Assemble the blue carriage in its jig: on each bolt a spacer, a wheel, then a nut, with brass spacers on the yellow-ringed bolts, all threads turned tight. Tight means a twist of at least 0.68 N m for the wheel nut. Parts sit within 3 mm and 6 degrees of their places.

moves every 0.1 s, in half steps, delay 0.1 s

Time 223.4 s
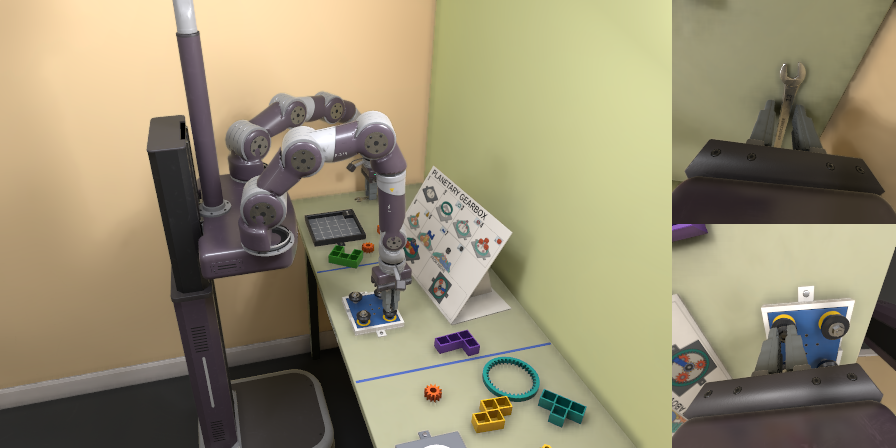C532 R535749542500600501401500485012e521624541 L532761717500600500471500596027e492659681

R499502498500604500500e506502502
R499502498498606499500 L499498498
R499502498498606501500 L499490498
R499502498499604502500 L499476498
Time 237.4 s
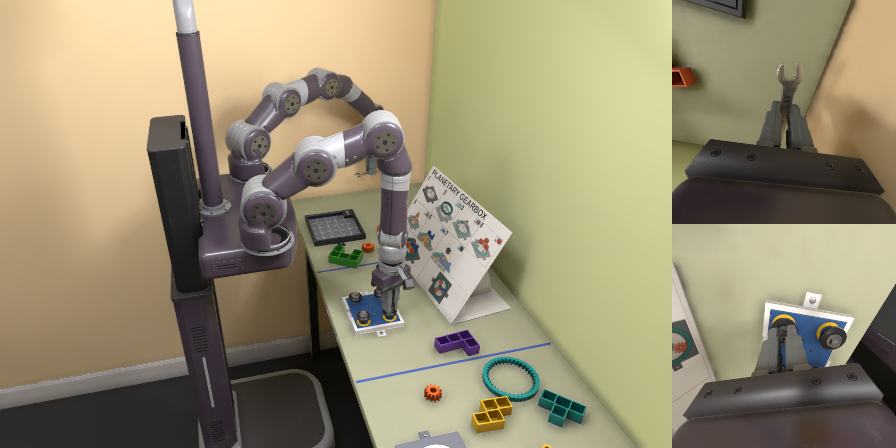C532 R535750543500600500408500462012e525624542 L532734717500600500471500596013e489638678

R497500497498610499500
R495500497500608500500
R495500497500608500500
R495500497498608501500
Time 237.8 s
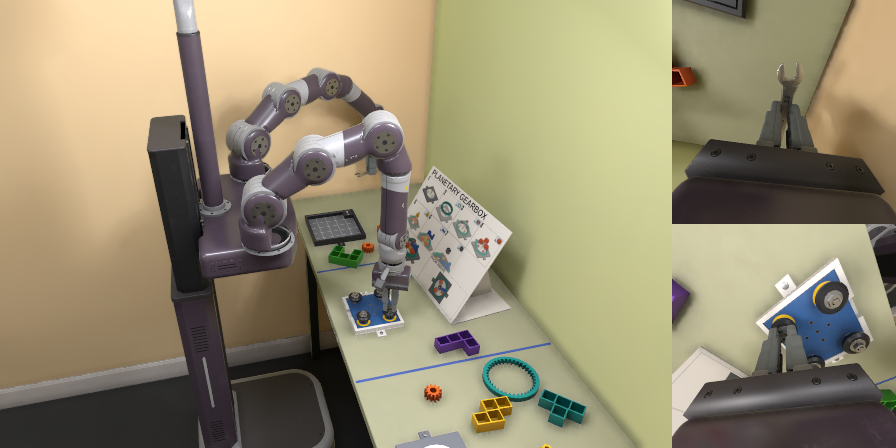C532 R535750543500600500409500542012e525624542 L532734717500600500471500596013e489638678

R495500497499608502500
R494500498500608500500
R494500498499608502500
R494500498499608502500
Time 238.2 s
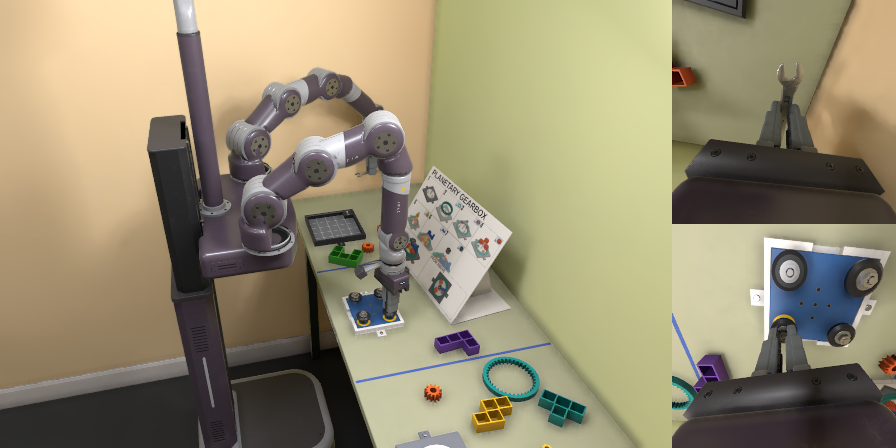C532 R535750543500600500470500595012e526624542 L532734717500600500471500596013e489638678

R494500498500608500500
R494500498499608502500
R494500500499608502500
R494500500500608500500
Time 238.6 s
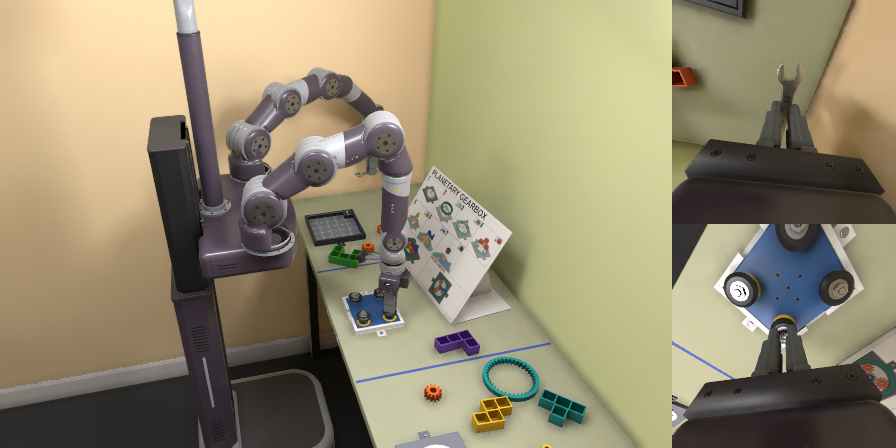C532 R535750542500600500550500587012e525624541 L532734717500600500471500596013e489638678

R494500498500608500500
R494500498500608500500
R494500498498606499500
R496500499500606500500
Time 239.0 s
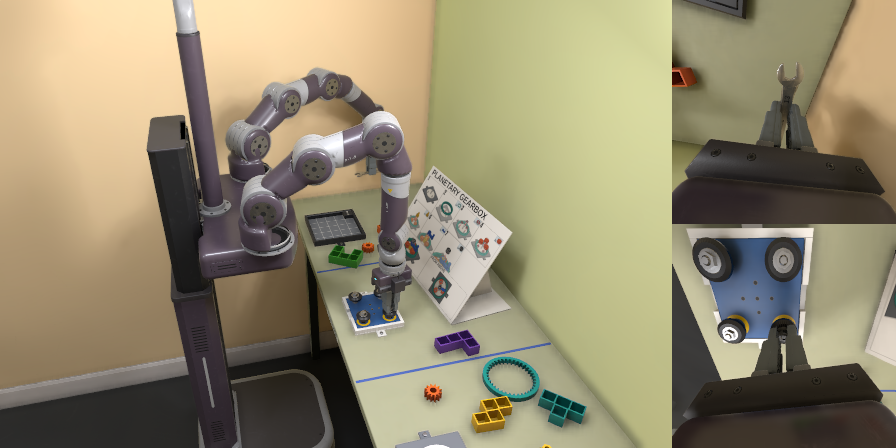C532 R535750543500600501598500522012e525624541 L532734717500600500471500596013e489638678

R496500499500608500500
R496500499498608499500
R496500499500608500500
R496500499500608500500
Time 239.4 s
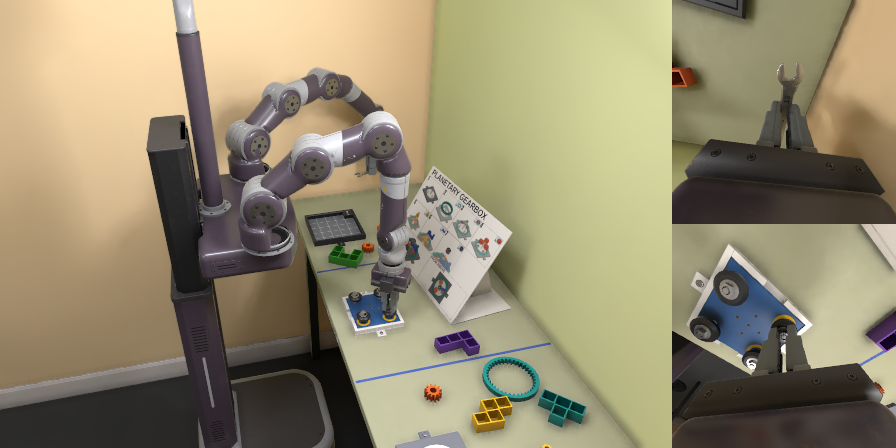C532 R535750543500600500582500443012e524624541 L532734717500600500471500596013e489638678

R498500499500608500500
R498500499500584500510
R499500498500538500508
R497500497500508500500
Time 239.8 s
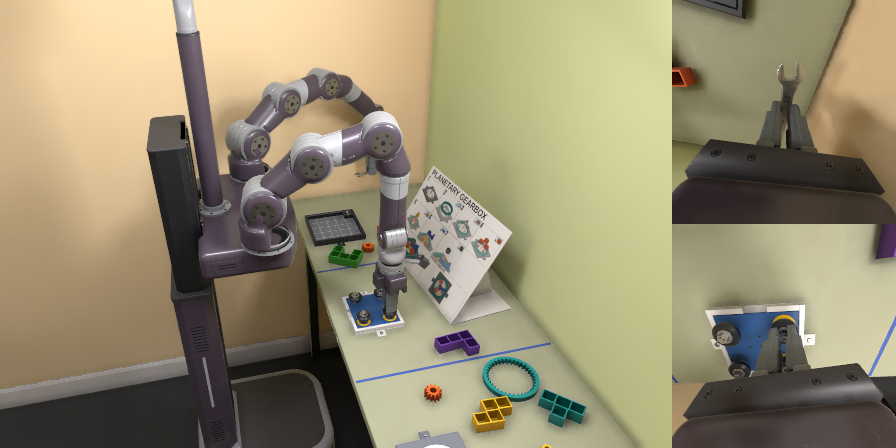C532 R535750543501600500528500404012e525624541 L532734717500600500471500596013e489638678

hold
hold
hold
R496500499500474500500
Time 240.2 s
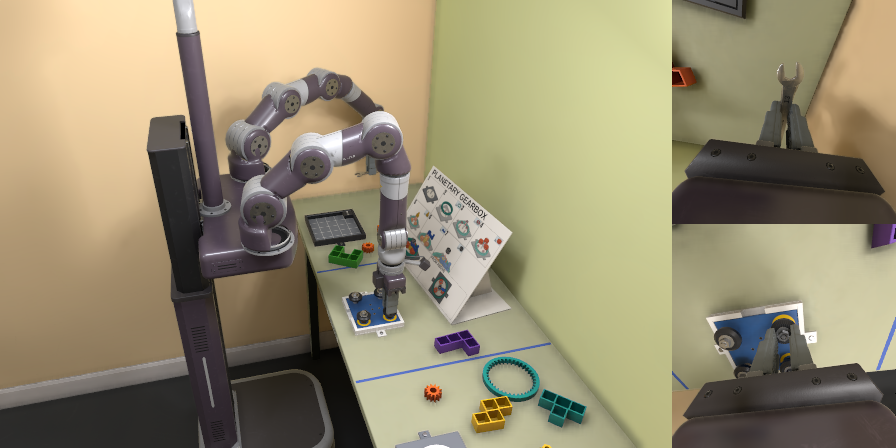C532 R535751543501600500527500404020e524624541 L532734717500600500471500596013e489638678

R496498499500432500500
R498498499500402500500
R498500499500392500500
R499500498502390501500
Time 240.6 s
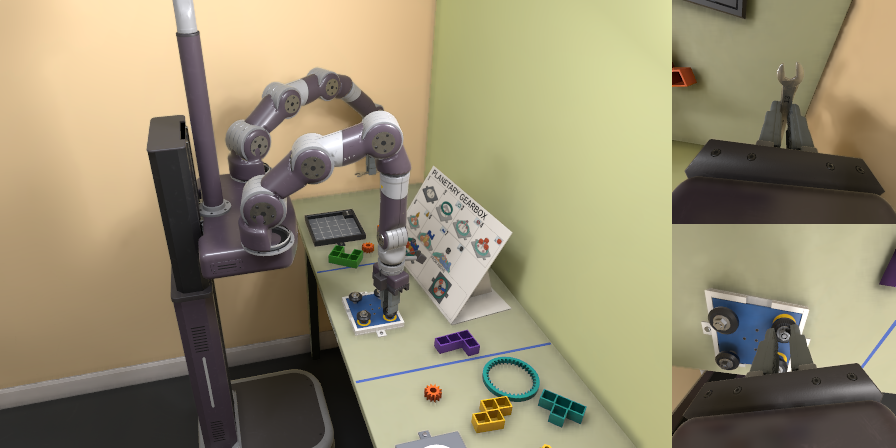C532 R535750543500600500573500432020e525624541 L532734717500600500471500596013e489638678

R499498498502392501500
R496500499500394500500
R496500499500392500500
R496500499502392501500
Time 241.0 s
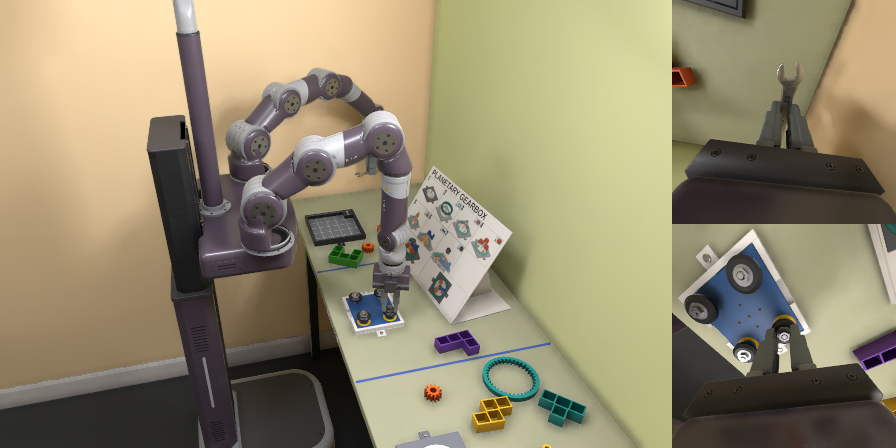C532 R535750543500600500600500508020e525624541 L532734717500600500471500596013e489638678

R497500497502392501500
R497500497500392500500
R498498499501394498500
R498498499500394500500
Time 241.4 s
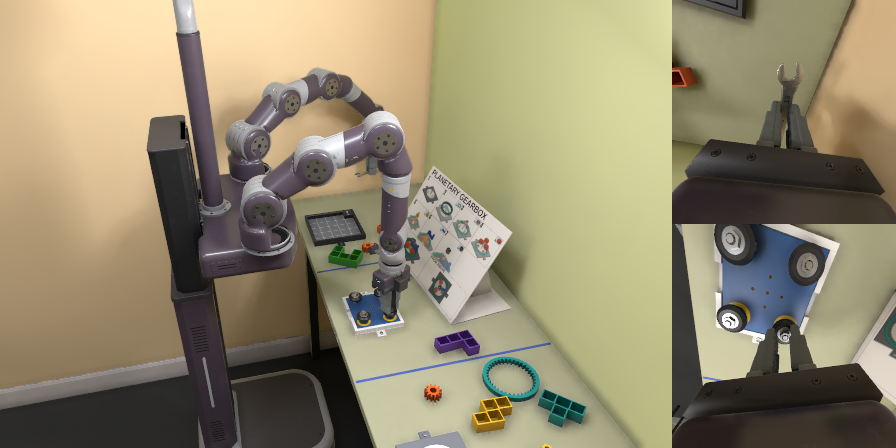C532 R535750543500600500562500579020e525624541 L532734717500600500471500596013e489638678

R497500497500392500500
R497500497500392500500
R498498499500392500500
R498498499500392500500
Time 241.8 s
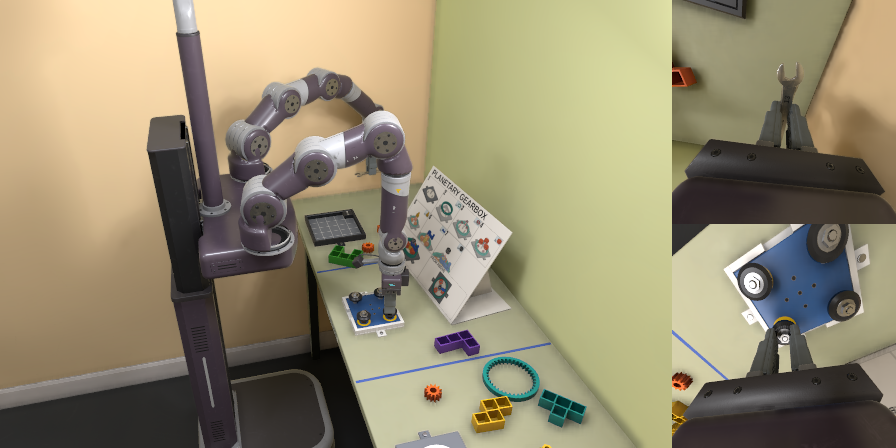C532 R535750543500600500484500599020e525624542 L532734717500600500471500596013e489638678

R499498498500392500500
R501498498500394500500
R501500498500394500500
R499500498500392500500
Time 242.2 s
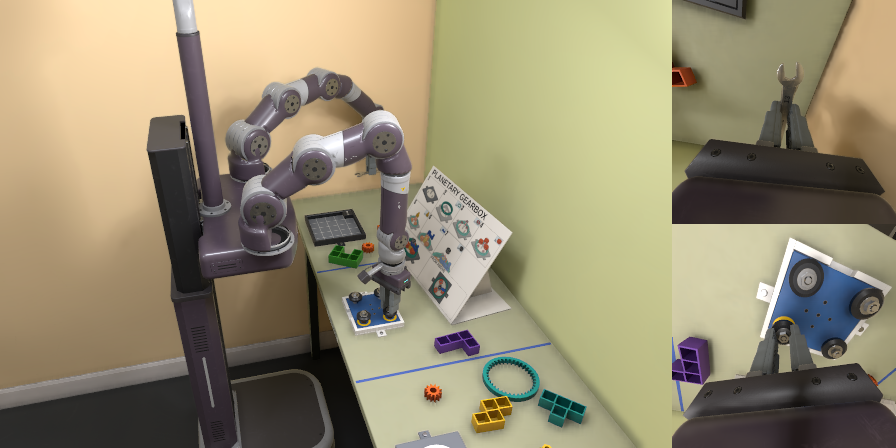C532 R535750543500600499417500556020e525624542 L532734717500600500471500596013e489638678

R499498498500392500500
R498498499502392501500
R498498499502392501500
R499500498500394500500
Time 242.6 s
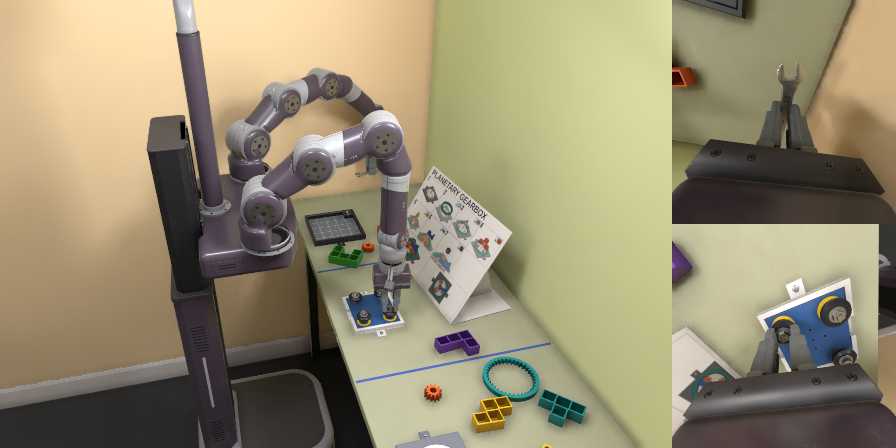C532 R535750543500600500403500476020e526624542 L532734717500600500471500596013e489638678

R499500498500394500500
R498498499501416498500
R496498499500460500500
hold
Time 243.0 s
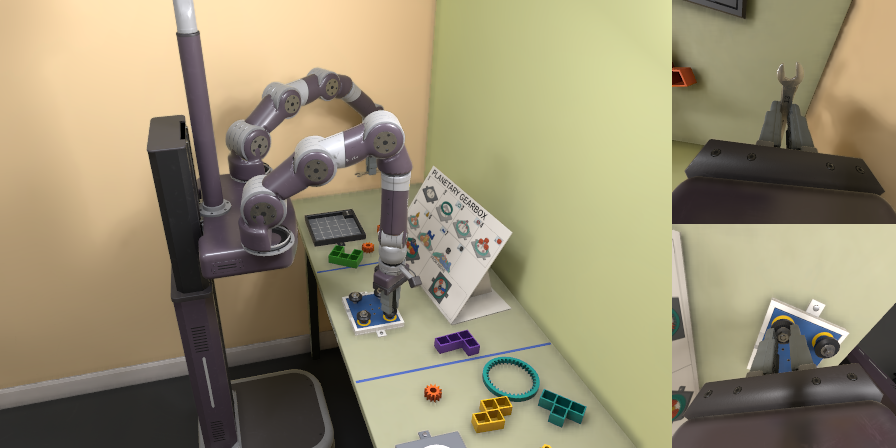C532 R535750543501600500439500420020e525624542 L532734717500600500471500596013e489638678

hold
hold
R499500498500516500500
R499500498501528498480
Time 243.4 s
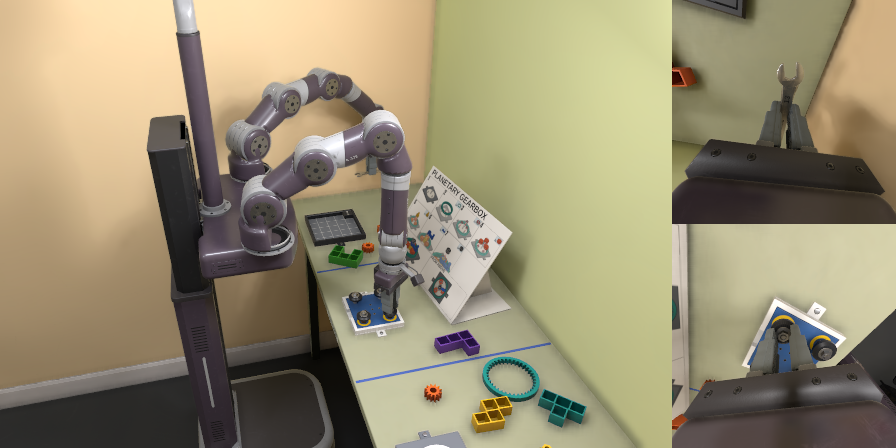C532 R535750543500600499439500421020e525624542 L532734717500600500471500596013e489638678

R496500499501522498500
hold
hold
R498498499500508500500
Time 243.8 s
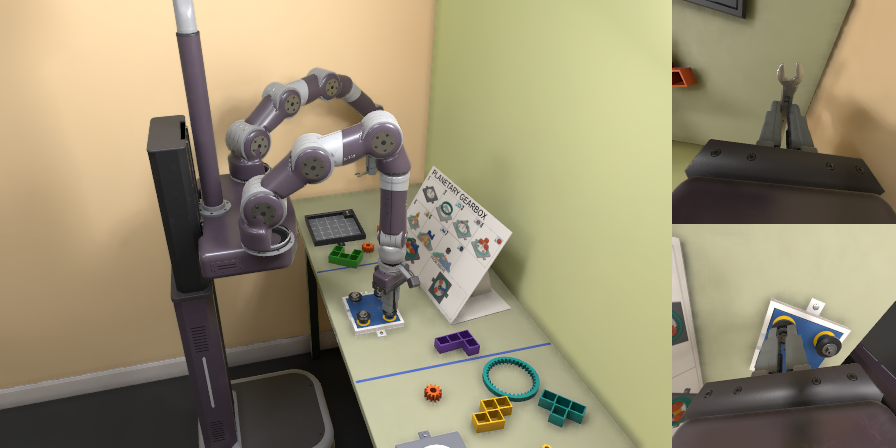C532 R535750543501600499429500429012e524624542 L532734717500600500471500596013e489638678

R498498499500544500500
R497500497500584500500
R497500497500602500500
R496500499500606500500
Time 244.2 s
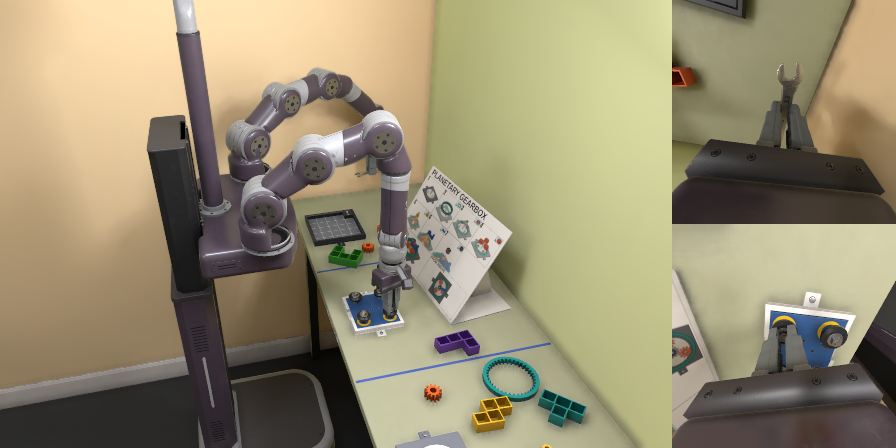C532 R535750543501600499406500465012e525624542 L532734717500600500471500596013e489638678

R496500499500606500500
R496500499500604500500
R496500499500604500500
R497500497500604500500
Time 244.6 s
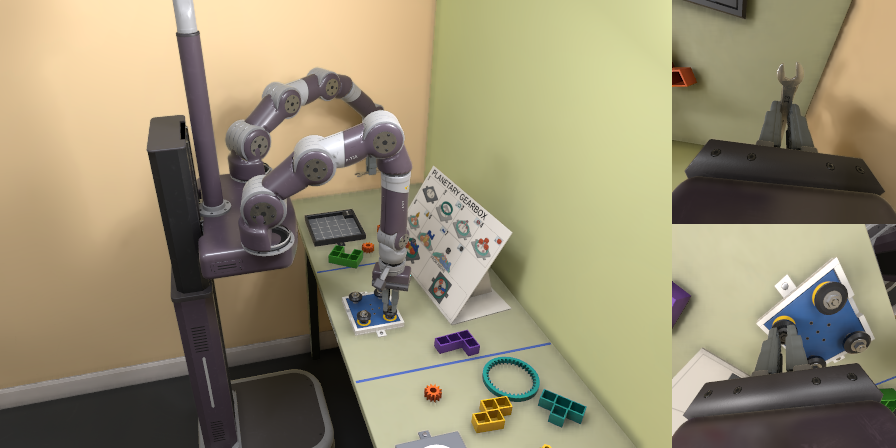C532 R535750543500600500410500544012e525624542 L532734717500600500471500596013e489638678

R497500497500604500500
R496500499500604500500
R498500499500604500500
R498500499500606500500
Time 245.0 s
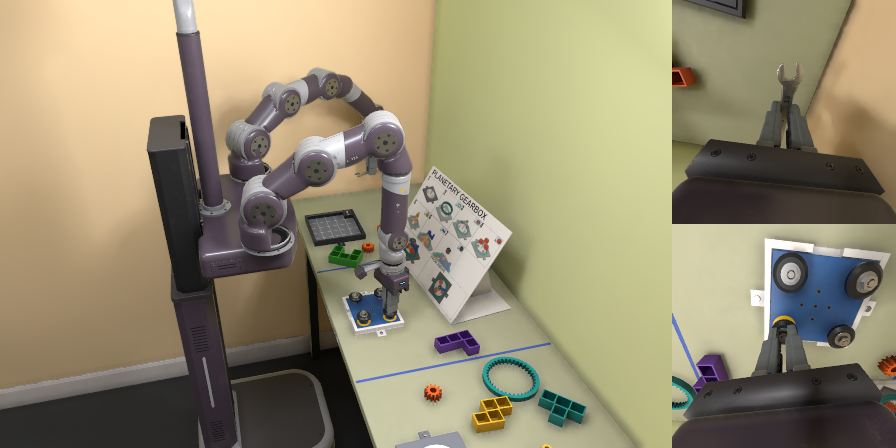C532 R535750543500600500469500595012e526624541 L532734717500600500471500596013e489638678

R499500498499606502500
R499500498500604500500
R498500499500604500500
R496500499500604500500
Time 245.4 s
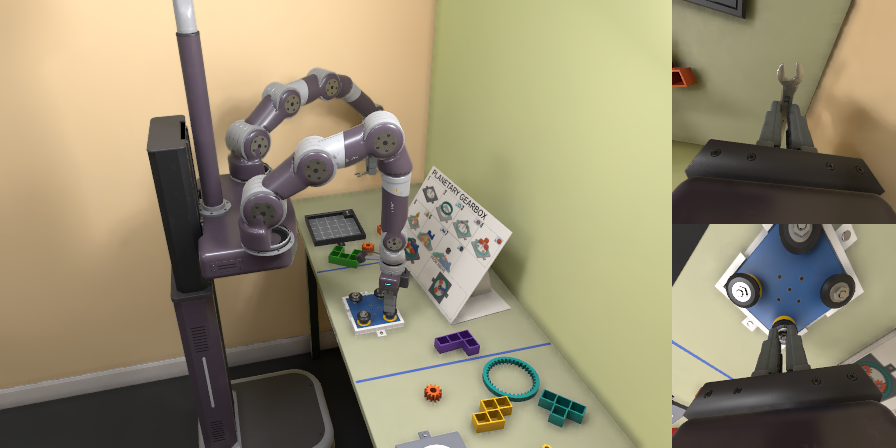C532 R535750543499600500547500588012e525624541 L532734717500600500471500596013e489638678

R497500497498604499500
R497500497498604499500
R497500497498606499500
R497500497500606500500
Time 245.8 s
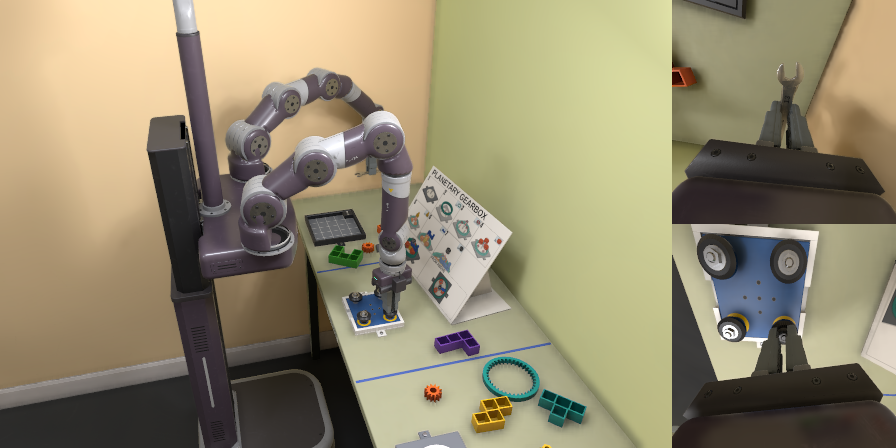C532 R535750543500600500596500528012e526624541 L532734717500600500471500596013e489638678

R497500497500604500500
R497500497498604499500
R495500497498604499500
R495500497498604499500
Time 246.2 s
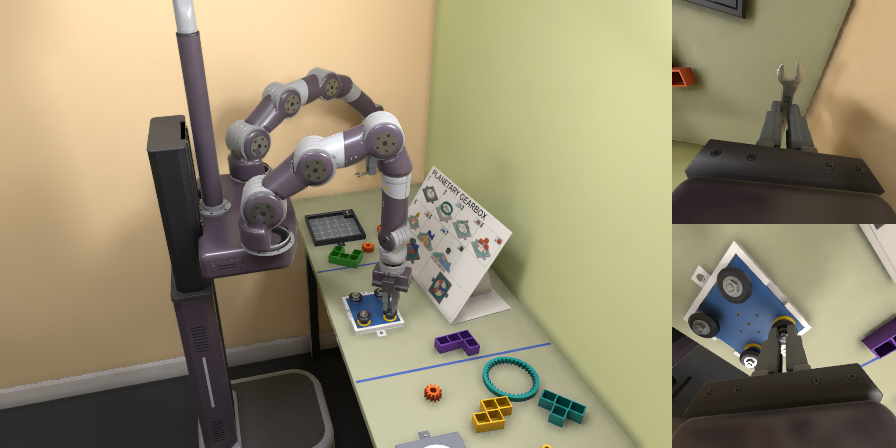C532 R535750543500600501587500450012e525624541 L532734717500600500471500596013e489638678

R495500497500604500500
R494500498500598500510
R494500498498562501508
R497500497498514499500
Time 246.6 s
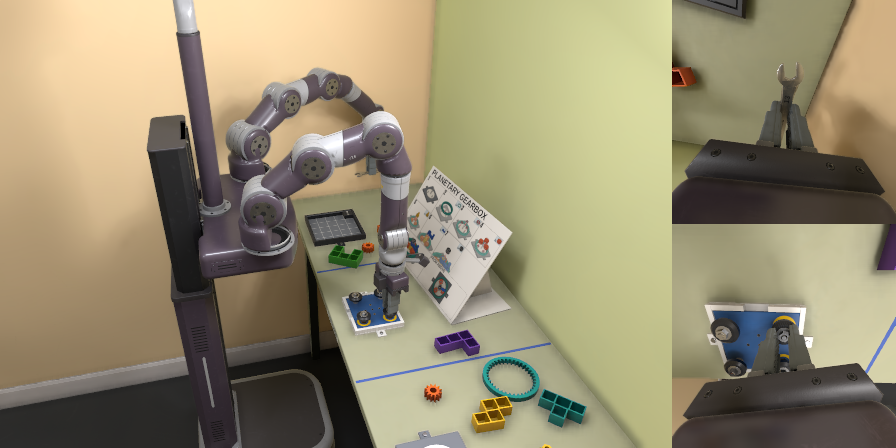C532 R535750543501600501530500405021e525624541 L532734717500600500471500596013e489638678

R498500499500458500500
R498498499502416501500
R496500499502400501500
R497500497500398500500
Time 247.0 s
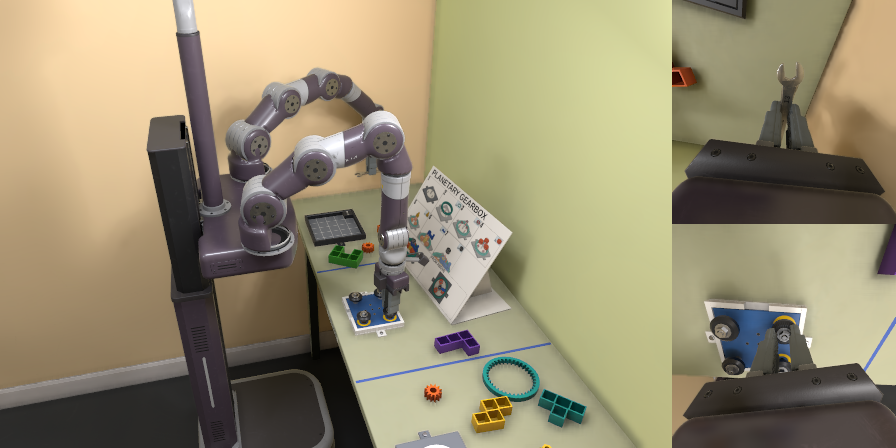C532 R535750543500600501563500423020e525624541 L532734717500600500471500596013e489638678

R497500497500398500500
R496500499502398501500
R498500499502400501500
R499500498500400500500
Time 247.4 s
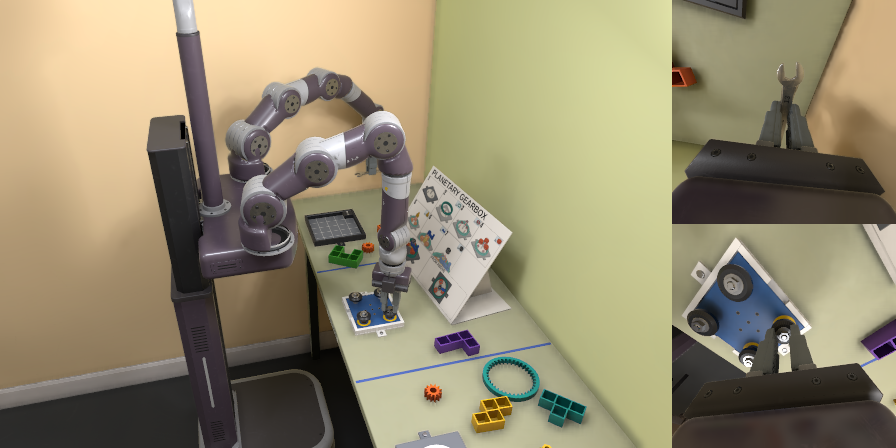C532 R535751543500600501599500490020e526624541 L532734717500600500471500596013e489638678

R497500497500398500500
R496500499502400501500
R498498499502400501500
R496498499501400498500
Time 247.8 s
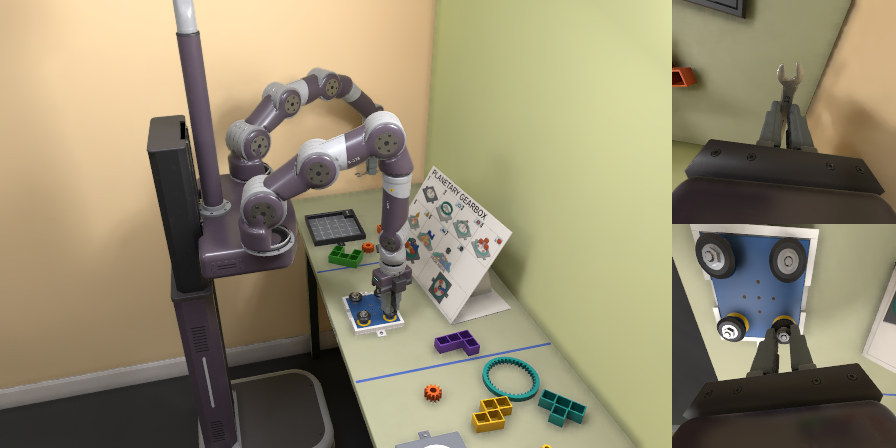C532 R535751543499600500579500562020e526624541 L532734717500600500471500596013e489638678

R496500499501400498500
R496500499502398501500
R497500497501398502500
R499500498500400500500
